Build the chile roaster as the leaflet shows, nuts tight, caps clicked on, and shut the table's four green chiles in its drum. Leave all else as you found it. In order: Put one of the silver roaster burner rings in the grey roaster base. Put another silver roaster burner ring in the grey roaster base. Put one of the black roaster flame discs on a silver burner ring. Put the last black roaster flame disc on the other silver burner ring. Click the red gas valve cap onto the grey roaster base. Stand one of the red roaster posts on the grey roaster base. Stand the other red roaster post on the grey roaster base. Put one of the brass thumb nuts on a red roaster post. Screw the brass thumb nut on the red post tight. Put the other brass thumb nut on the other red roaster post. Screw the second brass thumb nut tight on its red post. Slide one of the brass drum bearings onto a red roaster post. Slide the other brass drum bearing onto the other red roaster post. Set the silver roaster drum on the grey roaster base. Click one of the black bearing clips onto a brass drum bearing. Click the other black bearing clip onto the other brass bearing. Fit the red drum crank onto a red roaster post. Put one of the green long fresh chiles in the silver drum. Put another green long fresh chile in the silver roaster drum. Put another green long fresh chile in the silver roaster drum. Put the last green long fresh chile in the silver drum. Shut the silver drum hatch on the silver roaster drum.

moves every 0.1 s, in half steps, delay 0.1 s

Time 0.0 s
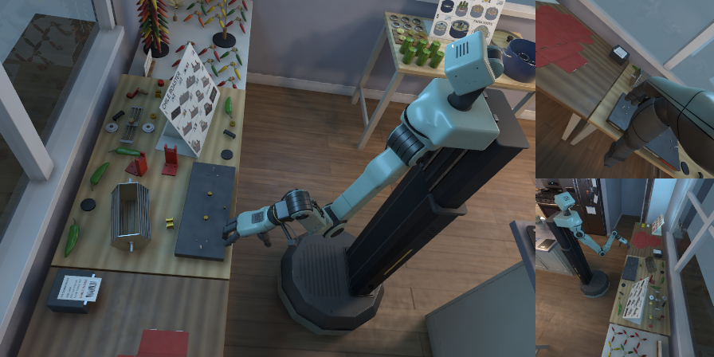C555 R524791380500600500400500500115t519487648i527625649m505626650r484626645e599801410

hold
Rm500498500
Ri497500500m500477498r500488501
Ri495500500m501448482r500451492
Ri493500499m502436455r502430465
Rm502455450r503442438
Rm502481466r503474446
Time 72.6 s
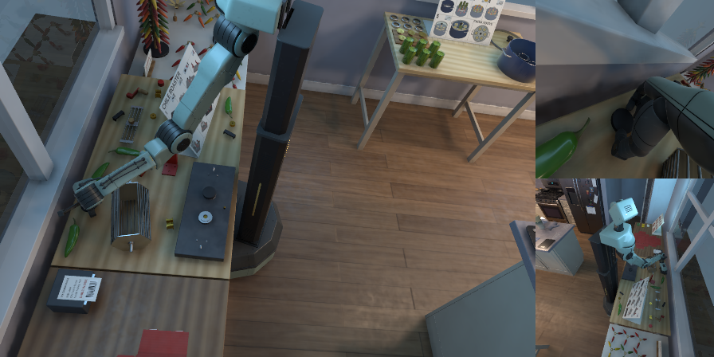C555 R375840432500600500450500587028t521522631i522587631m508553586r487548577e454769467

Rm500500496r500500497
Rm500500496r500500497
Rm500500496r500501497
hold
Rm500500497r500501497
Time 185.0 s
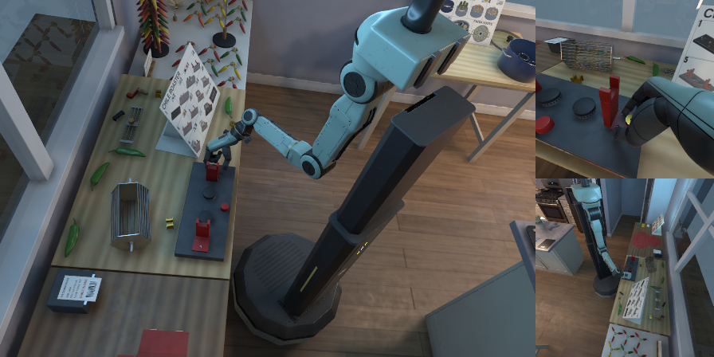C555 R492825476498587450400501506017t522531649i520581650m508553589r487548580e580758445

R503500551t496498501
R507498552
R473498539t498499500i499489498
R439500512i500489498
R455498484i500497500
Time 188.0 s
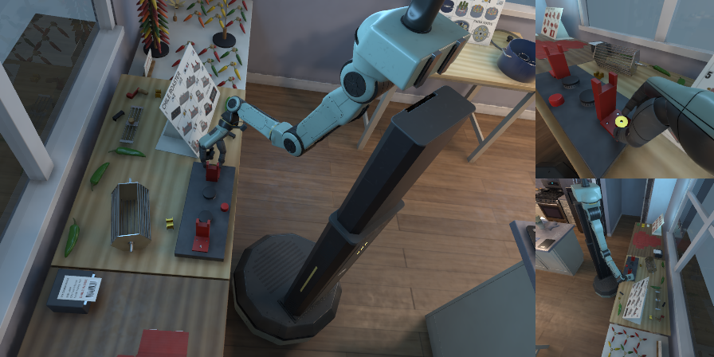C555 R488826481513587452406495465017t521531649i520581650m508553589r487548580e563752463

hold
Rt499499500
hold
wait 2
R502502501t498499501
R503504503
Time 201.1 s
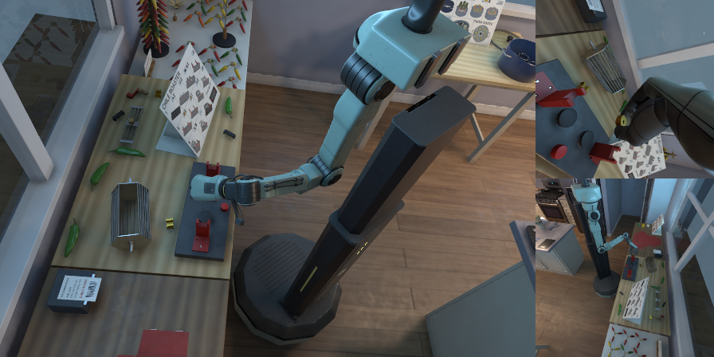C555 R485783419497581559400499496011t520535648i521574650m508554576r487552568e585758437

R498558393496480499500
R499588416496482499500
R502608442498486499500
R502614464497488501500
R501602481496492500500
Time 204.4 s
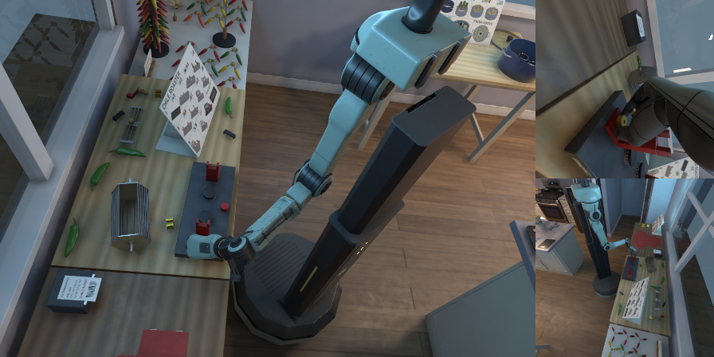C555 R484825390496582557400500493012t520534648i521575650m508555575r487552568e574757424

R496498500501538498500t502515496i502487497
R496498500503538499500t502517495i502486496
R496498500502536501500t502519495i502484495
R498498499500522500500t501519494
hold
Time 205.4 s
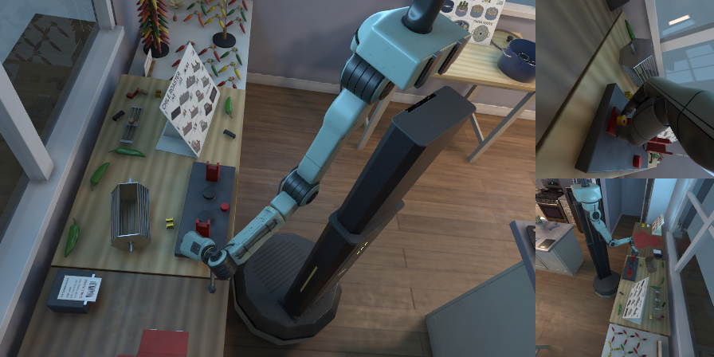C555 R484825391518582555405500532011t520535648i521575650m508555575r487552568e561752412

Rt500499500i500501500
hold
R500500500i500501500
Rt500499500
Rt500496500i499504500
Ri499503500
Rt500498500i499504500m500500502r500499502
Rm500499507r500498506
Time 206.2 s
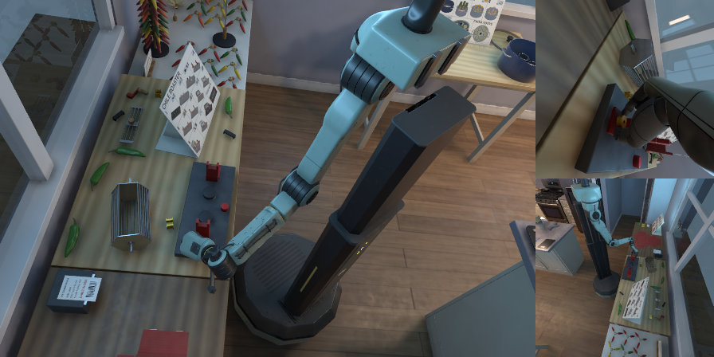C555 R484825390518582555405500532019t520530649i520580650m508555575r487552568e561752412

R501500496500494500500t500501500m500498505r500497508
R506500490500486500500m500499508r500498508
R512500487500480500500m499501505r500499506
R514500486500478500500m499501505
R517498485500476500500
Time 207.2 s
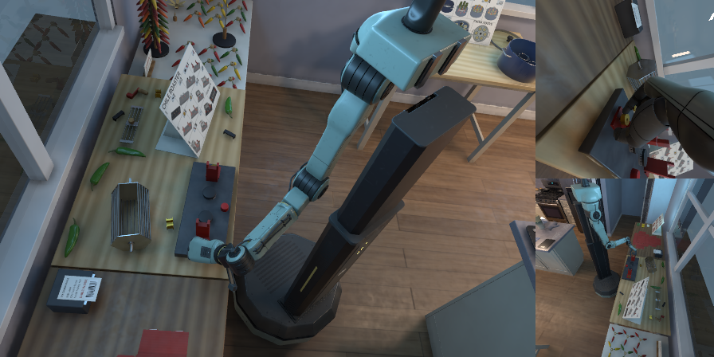C555 R487825388503582557400500505020t520530648i521586650m508553588r487548579e571756420

R499504545i500491499
R453502526i500489498
R441498498
R474500472i500501500
R496500457i500503501
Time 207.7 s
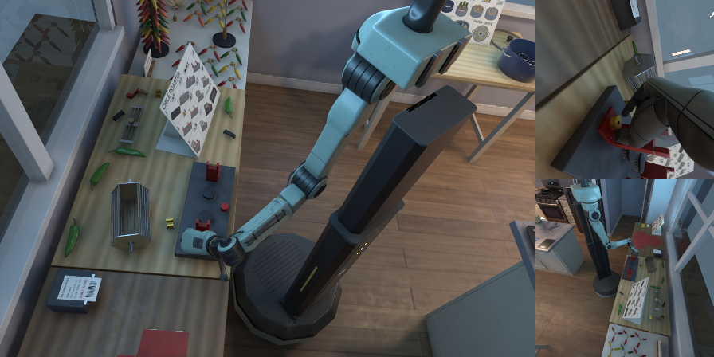C555 R481825395504582557400500506018t519529649i521578649m508552589r487548579e569756421

R489498452t505506500
R504496463t506510499
R548498476t505513499i499501500
R558502502t502509499
R525500529t500501500
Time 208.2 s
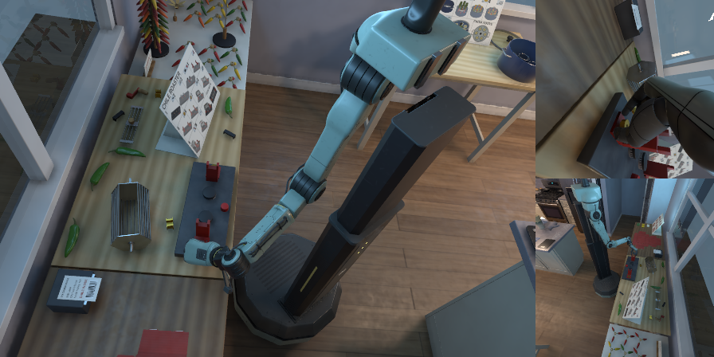C555 R486825385503582557400500505015t521533649i520581650m508552589r487548579e568755417

R503498542t499497500
R512502550
R498502542t499498500i500493499
R452502524i500491499
R441500498
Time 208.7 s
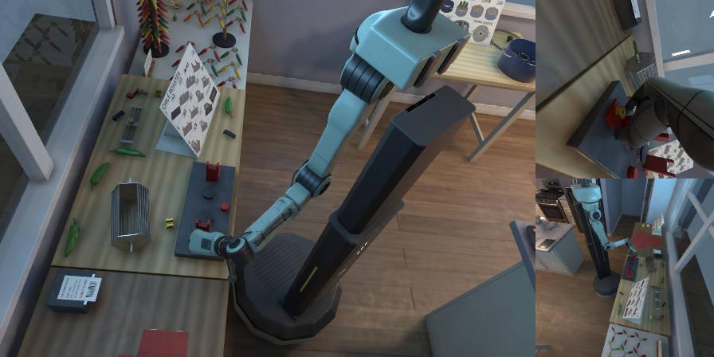C555 R486825395503582557400500506018t520531648i520583650m508552589r487548579e574757425

R476500473i500499500r500500501
R497500458i500501500
R489496452t505506500
R505496461t506509499
R549498474t506513499
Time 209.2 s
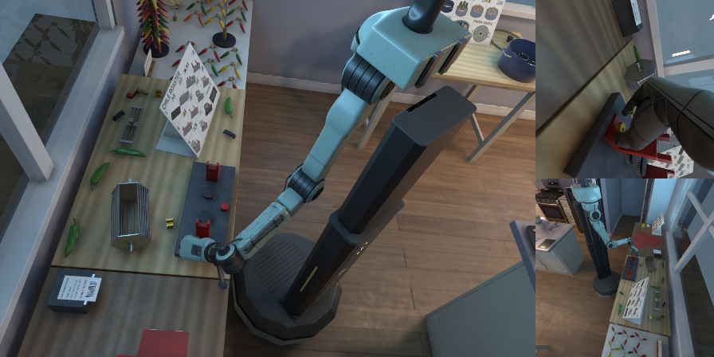C555 R480825387503582557400500506026t518522650i520581650m508552589r487548580e566754417

R558502502t503509499
R523500529t500501500
R503498542t498498500
R514502551t498497500
R498502542i499493499
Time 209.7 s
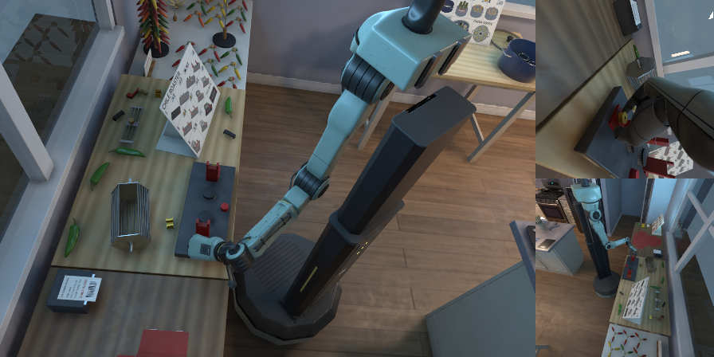C555 R487825391503582557400500505019t520532649i520588651m508552589r487548580e572756422

R452502524i500491499
R441500496i500496499
R477500471i499500500
R497500458i500501500
R489496452t505505500
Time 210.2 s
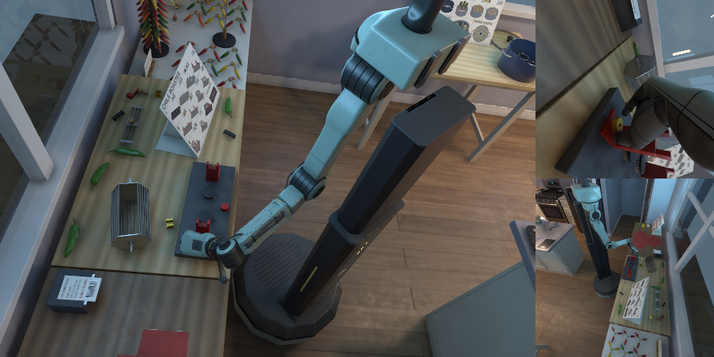C555 R481825392504582558400501506023t515525649i520581650m508552589r487548580e569755420

R505496461t507509499
R549498474t506513499
R559502502
R525500529t499501500
R503498542t498498500
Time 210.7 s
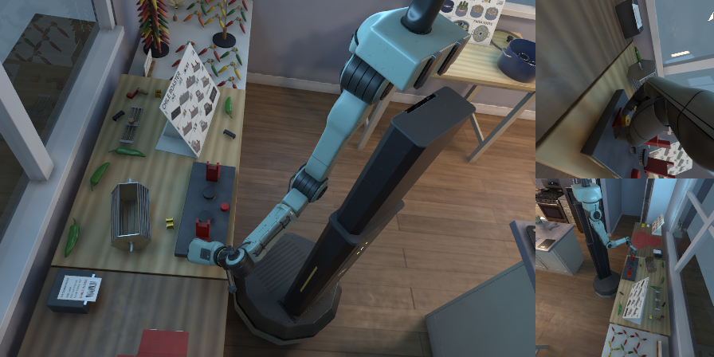C555 R488825386502582557400499505016t521533648i521583650m508552589r487548580e571755419

R512502550
R498504542i499493499
R452502524i500491499
R441498498
R477500471i500499500
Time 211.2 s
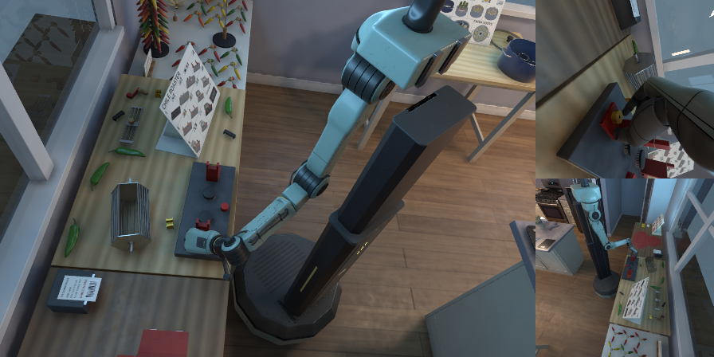C555 R482825395503582557400500506017t520531648i520581650m508552589r487548580e571756423

R497500458i500501500
R489498452t505505500
R505496461t507509499
R549496474t507513499
R558502502t503509499
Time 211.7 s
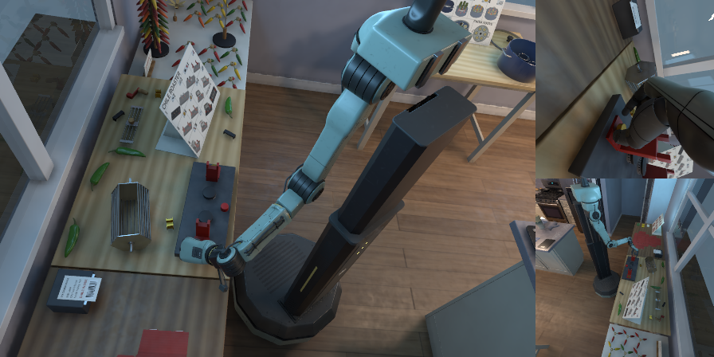C555 R482825386503582557400500506019t520529649i520581650m508552589r487548580e566754416

R525502529t500501500
R504498543t498498500
R515502549
R497504540i499493499
R452502524i500491499
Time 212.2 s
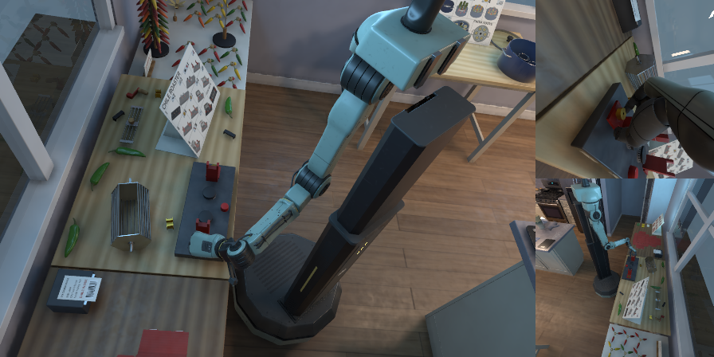C555 R488825393503582557400500506020t520531648i520587651m508552589r487548580e574757424

R441498498
R477500471i500499500
R497500458i500501500
R489498452t505505500
R505496461t507509499
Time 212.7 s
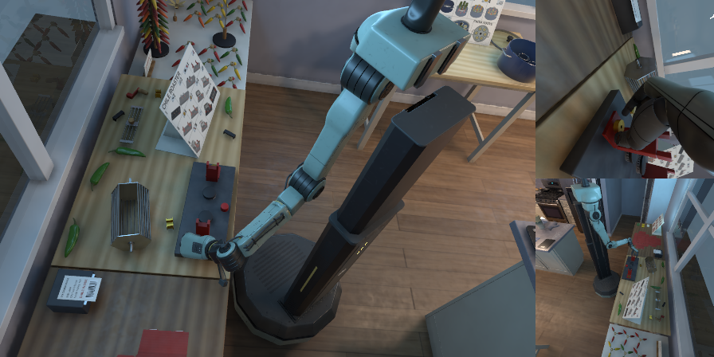C555 R481825390504582558400500506026t515522649i520581650m508552589r487548580e568755419

R549496474t507513499
R559502502t503509499
R525502529t499501500
R503498542t498498500
R514502551
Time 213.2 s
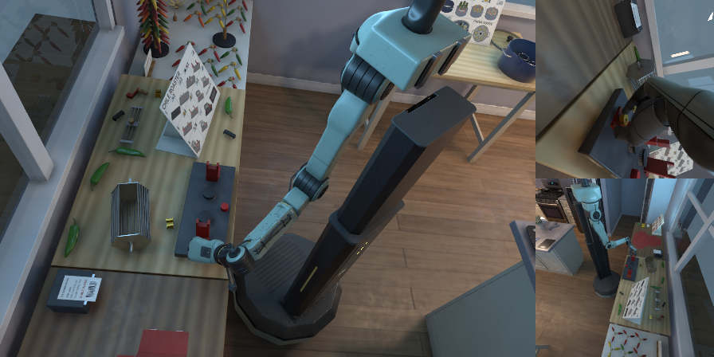C555 R487825388502582557400499505017t521533648i521586651m508552589r487548580e571756420

R521502539i499493499
R516502519i500491499
Ri500491499
hold
Ri501492499
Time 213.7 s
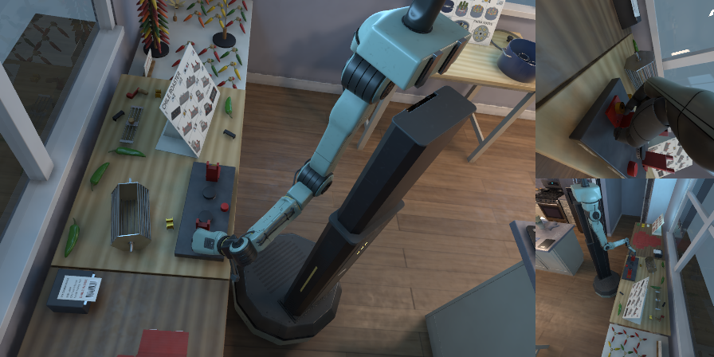C555 R490825395503582557400500506019t520531648i520585650m508552589r487548580e575757426

R478502500
R439500501i501492498
R437500492i500496499
R476500473i499503500
R499500459t501502500i499505501
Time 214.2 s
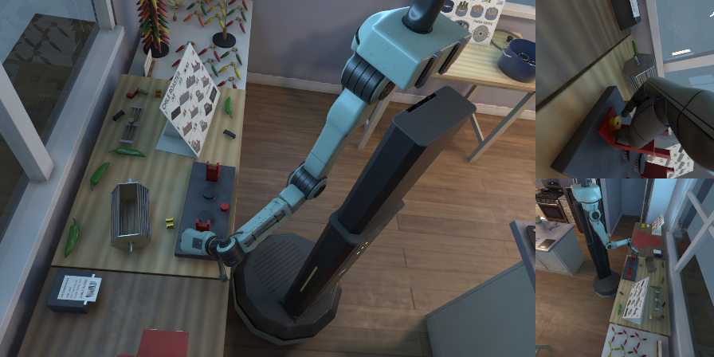C555 R480825394504582558400501506019t516527649i521577649m508552589r487548580e569755421

R489496452t505505500
R505496461t506509500
R549498474t506513498
R560502500t503509498
R525500529t500501500
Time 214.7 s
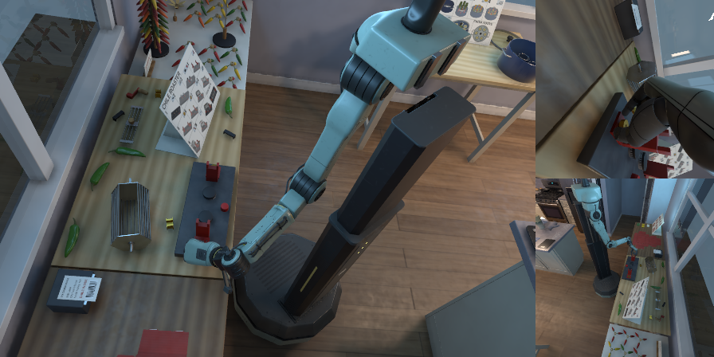C555 R486825385503582557400500506015t521533648i520581650m508553589r487548580e568755417

R503498542t498497501
R512502550
R498504542i500493499
R452502524i501491499
R441498498
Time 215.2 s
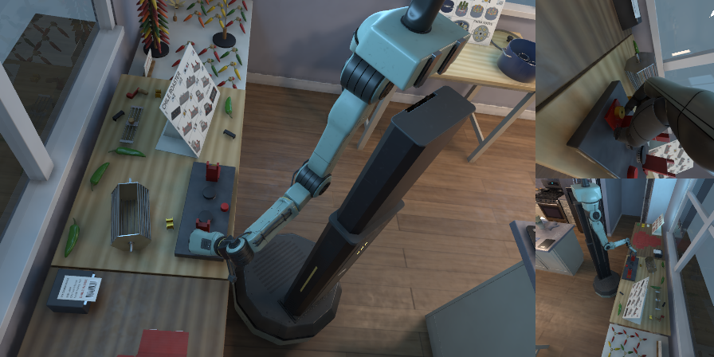C555 R486825395503582557400500506018t520531649i520582650m508552589r487548580e574757425

R477500471i500499500
R497500458i499501500
R489498452t505505499
R505496461t507509499
R549496474t507514498i500501500
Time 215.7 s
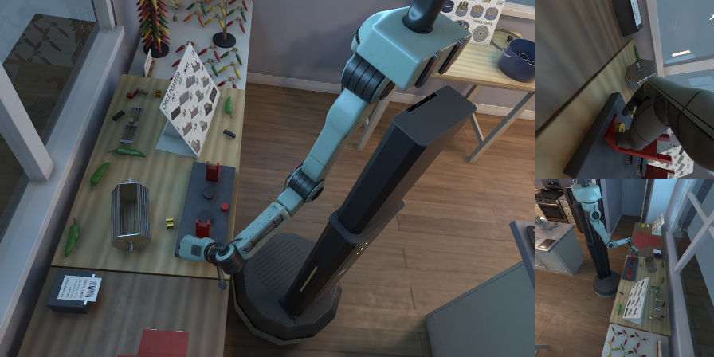C555 R480825389504582558400500506027t515520650i520581650m508552589r487548580e566754417

R559502502
R525502529t500501500
R503498542t498498501
R514502551t498497501i499496500
R499504540i499493499
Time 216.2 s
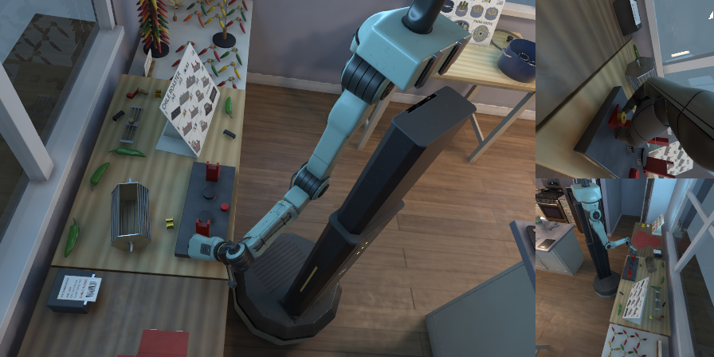C555 R487825391503582557400500505020t520532649i520588651m508552589r487548580e572756422

R451502521i500491499
R439498497
R476500473i500499500
R499500459i500501500
R491498453t505505499
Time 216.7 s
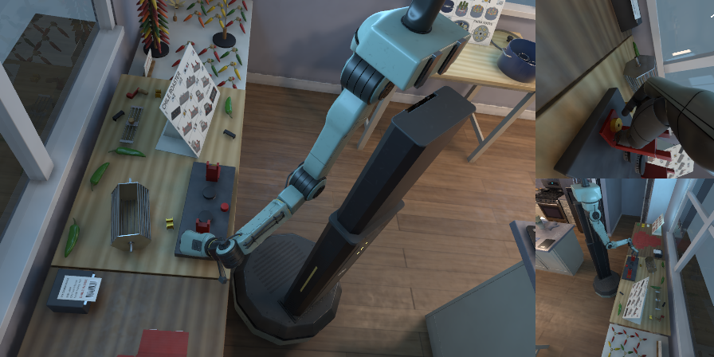C555 R481825392504582558400501506023t514525649i520580650m508552589r487548580e568755420

R506496459t508509499
R549498474t508514498
R558502502
R525500529t500501500
R504498543t498498501
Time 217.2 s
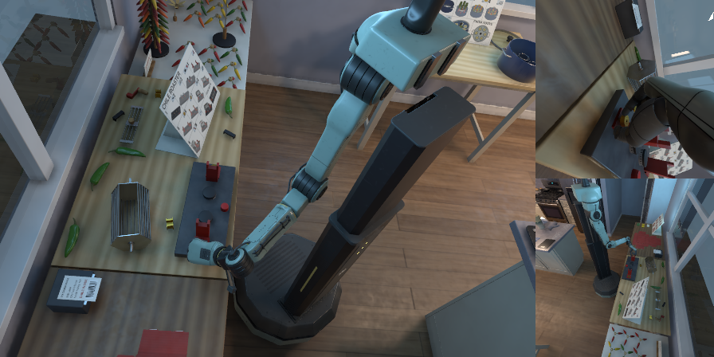C555 R487825386503582557400500505015t522533648i520582650m508552589r487548580e570755419

R514502551t498497501
R499504540i499493499
R454502524i500491499
R441498498
R476500473i500500499
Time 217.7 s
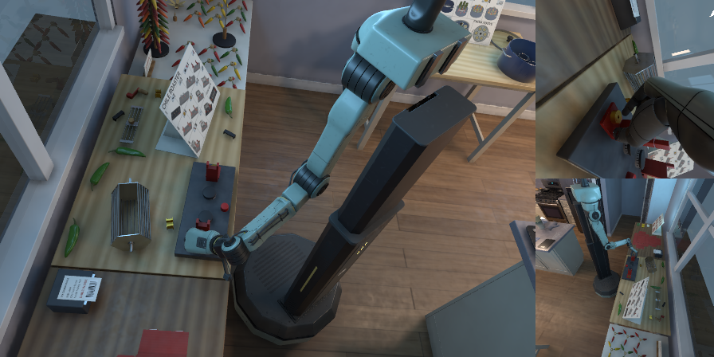C555 R482825395503582557400500506017t520531649i520581650m508552589r487548580e571756423

R497500458i500501500
R489498452
R506498457t510507500
R552500471t514511499
R561504499t511509499
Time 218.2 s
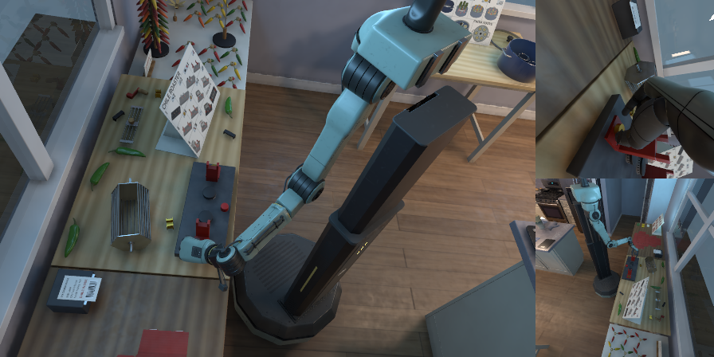C555 R482825386503582557400500506019t518529649i520582650m508552589r487548580e566754416

R526502528t501501500
R504500543t497498501
R514502551
R500504548i498495499
R453502526i500490499
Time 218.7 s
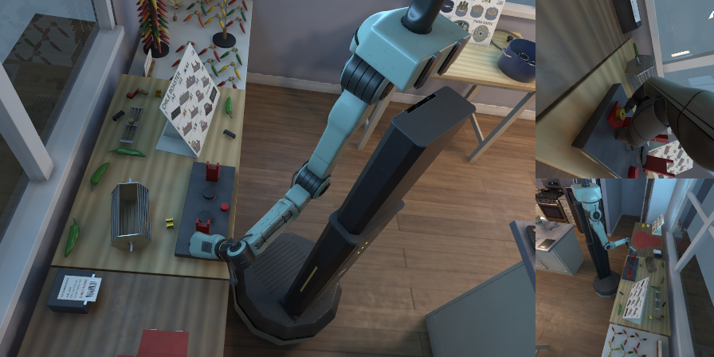C555 R488825393503582557400500505021t520531649i520588651m508552589r487548580e573757424

R441500498
R474500472i500499500
R497500458i500501500
R491496453
R506496459t509509499
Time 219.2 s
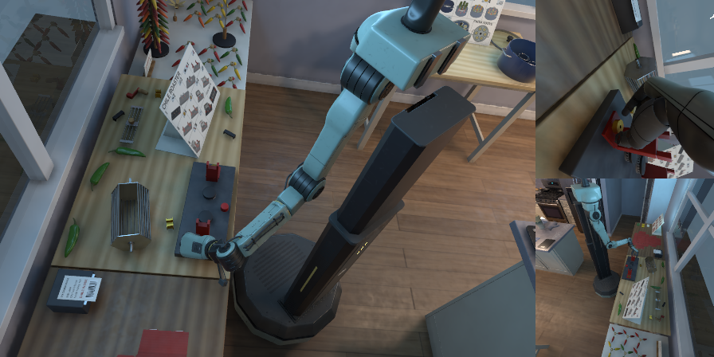C555 R481825391504582558400501506024t512524649i520581650m508552589r487548580e568755419

R549498470t511514498
R559504498t507511498
R524500527t500501500
R504498543t498497501
R514502551t497497501
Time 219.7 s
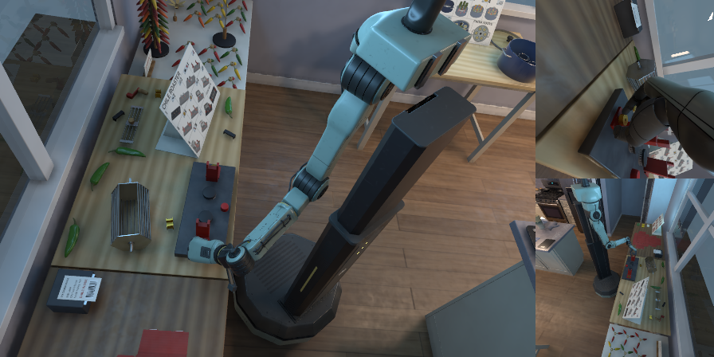C555 R487824388502582557400499505017t522533648i521585651m508552589r487548580e571756420

R499506545i499494499
R452502524t499499500i500490499
R441498498
R476500473i500499500
R497500458i500501500
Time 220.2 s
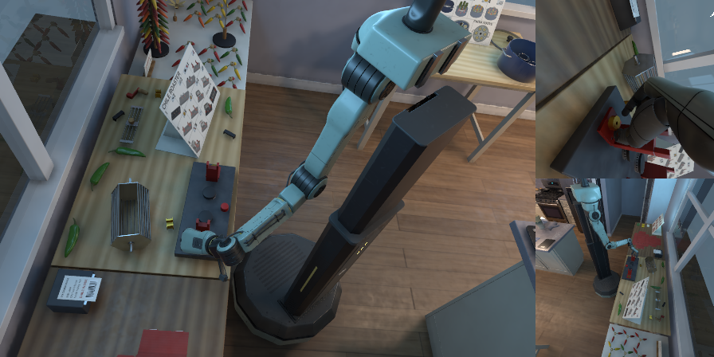C555 R481825395504582557400500506019t518529649i520580650m508552589r487548580e569755421

R491496453t505505499
R493496463t509509499i500501500
R512498481t512513499
R523504501499492502500t510513499
R519504512499476504500t504507499
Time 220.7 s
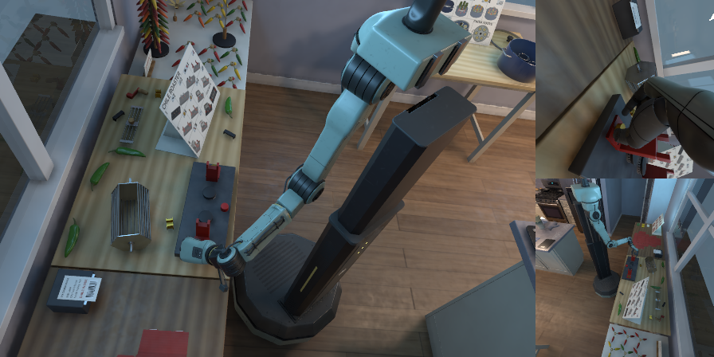C555 R482825386503582557400500505017t521531648i520581650m508552589r487548580e566754416

R516500515499466504500t498499500
R514500514499464504500t496496501
R508502512500472504500t493495501
R502502505499486502500
Rt499499500
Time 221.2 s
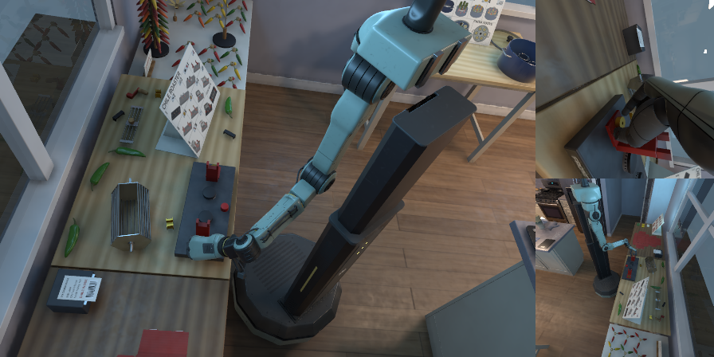C555 R484825389485582555402497478018t520531649i520581650m508553589r487548580e578758429

hold
hold
R503500503499486502500
R505502509500474504500t500501500
R507502509500480504500t500501500
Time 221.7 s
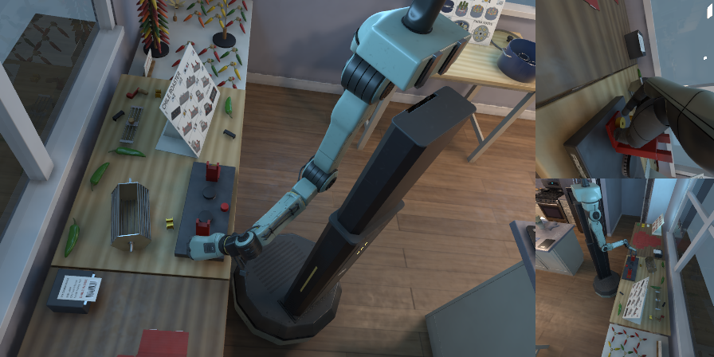C555 R484825390480582554404496471018t519530649i520581650m508553589r487548580e580758431

R503500503499492502500
hold
hold
R500500500
hold
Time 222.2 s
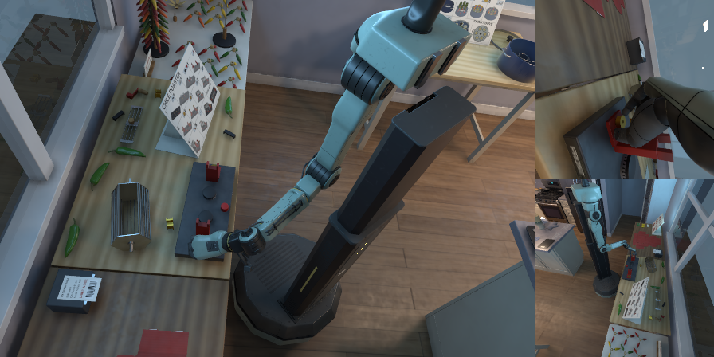C555 R484825390476582552406495465017t519531649i520581650m508553589r487548580e584758435

hold
hold
hold
R500502500
R499502502500498500500
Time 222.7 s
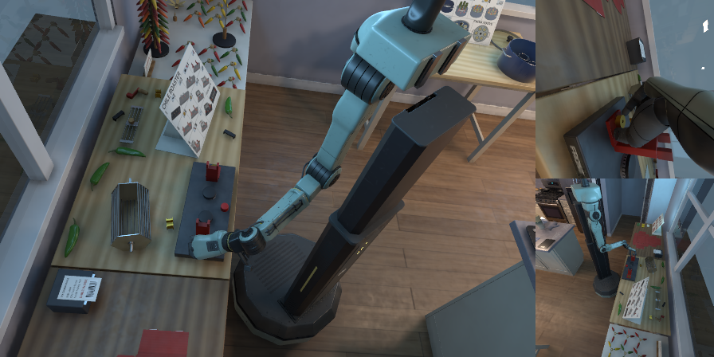C555 R485825390476582552406495465017t519531649i520581650m508553589r487548580e584758435

R499502502
hold
hold
Rt501503500i500497500
Rt500505500i500495500
Rt501505500i500495500
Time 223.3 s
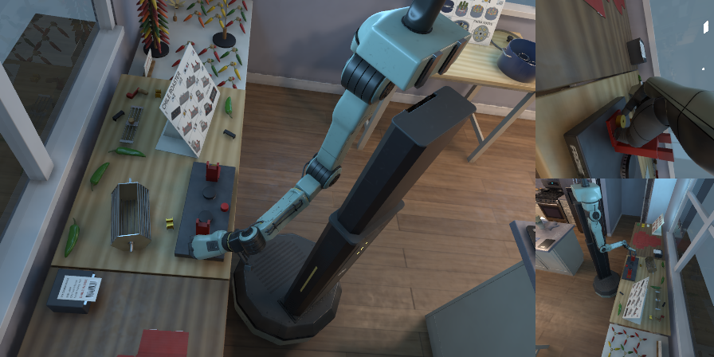C555 R484826390476582552407495464016t519532649i520580650m508552589r487548580e584758435

Rt501505500i501495500
Rt501504499i500496499
Rt502513496i502487496m500500497r500501497
Rt503522493i504479493m500500496r500500496
Rt502514496i502486496
Rt502510497i501490497m500500496r500500497
Rm500500496r500500497
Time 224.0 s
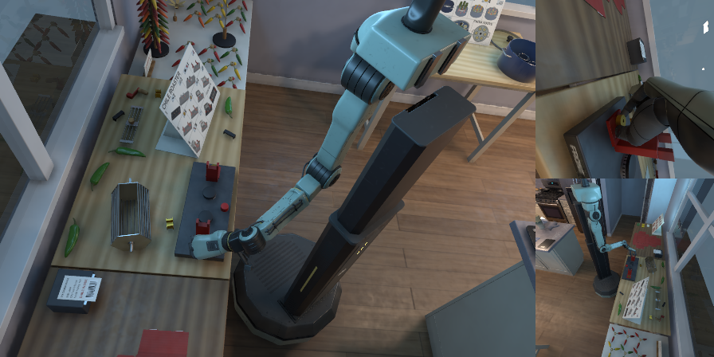C555 R484826391475582552407495464010t519536648i522576650m508553586r487548577e584758435

Rm500500496r500500497
Rm500500496r500501497
Rm500500496r500501497
R501500498500510500500
R498500499500524500500t502511498m500501497r500501497
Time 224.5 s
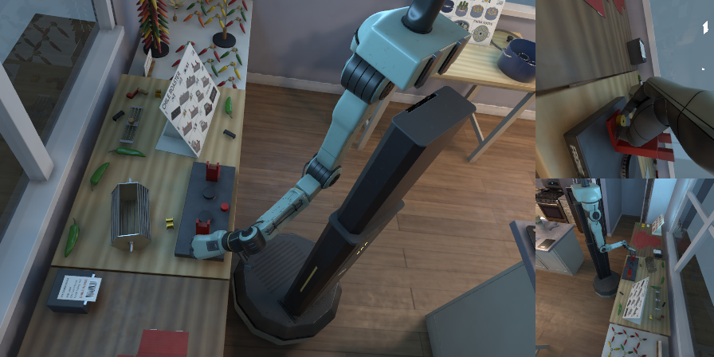C555 R484826391475582552407495464010t519535648i521576650m508553579r487549572e584758435

R496500499500534500500t502512498i501488497r500501497
R494500498501536498500t503515496i502486496m500501498
R496500499501536498500t504513497i501489497r500501498
R497498497500538500500t505515496i502487496
R495498496500538500500t506517495i503485495
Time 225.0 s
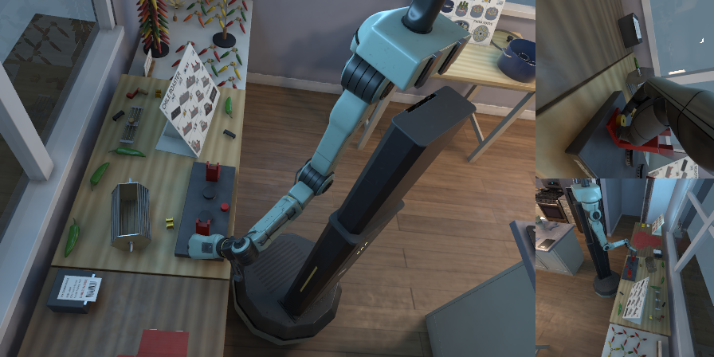C555 R484826391491582557400495492010t517535648i521575650m508554576r487551568e575757426

R493498495500538500500t507520494i503483494
R495498496500538500500t508523493i503481494
R495498496500536500500t509526492i503480493
R495498496501528498500
R498498495501516498500
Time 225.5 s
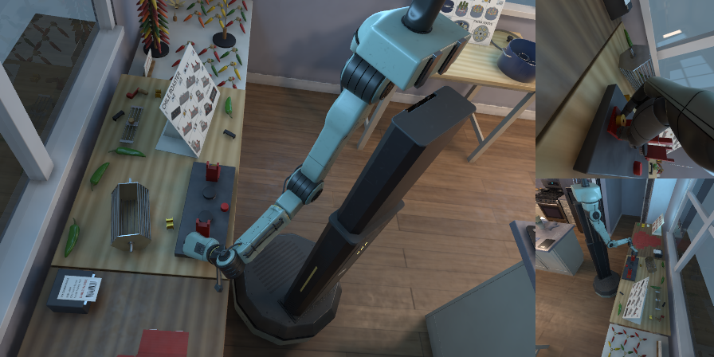C555 R484826391510582556404494526010t515535648i522573649m508554576r487551567e564753414

hold
R499498497
hold
Rt505513497i501490497
R500498500t499500500i499500500
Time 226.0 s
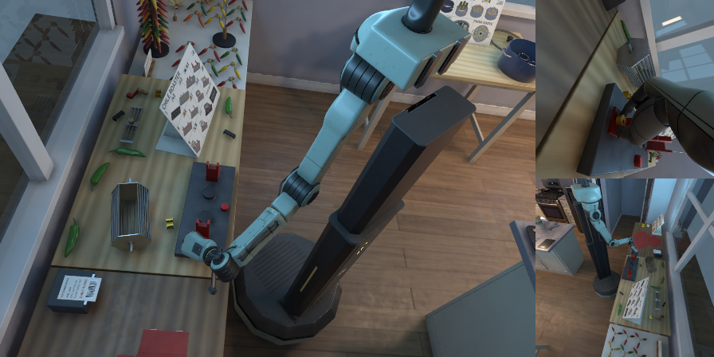C555 R484826391515581556406495533010t516536648i522574649m508554576r487551567e562752412

R500496500500500500500i500501500
Rt500499500
Ri500500499
R499500502t501499500i500501500
Rt501495499i500505500m500500501r500500501
Rt502492499i498509500m500499506r500498506
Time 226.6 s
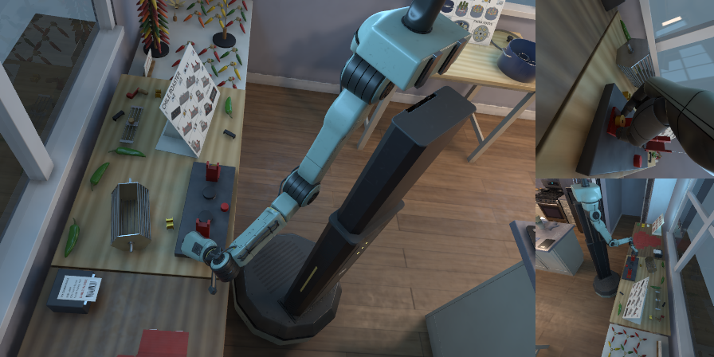C555 R484825391515581556406495533013t516533649i522576649m508554576r487551567e562752412

Rt503494500m500498509
Rt502498501i498504501m500498509r500499506
Rm500500507r500499507
R502488501t501496500i500504500m500500503
R502466501t501493500i500507500m500501503
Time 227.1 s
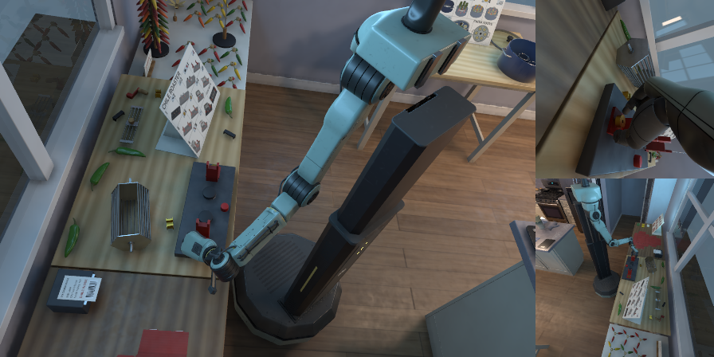C555 R484826391515581556406495533023t519526649i520586650m508552586r487549574e562752412

R493450491494512504500r500500502
R479448477484532509500r500500501
R463454474476546512500
R450466486471552512500
R440482515472556517500
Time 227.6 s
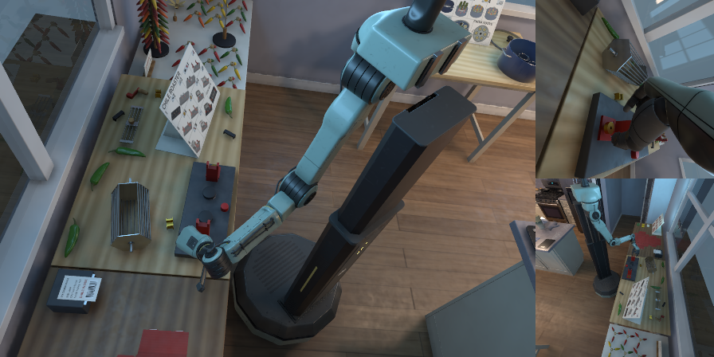C555 R481815387519587546412494548034t519520649i520592650m508553589r487548580e557750409

R435498549474558522500
R436512580478554523500
R434520599481550525500
R440528601484544524500
R448536593489538522500
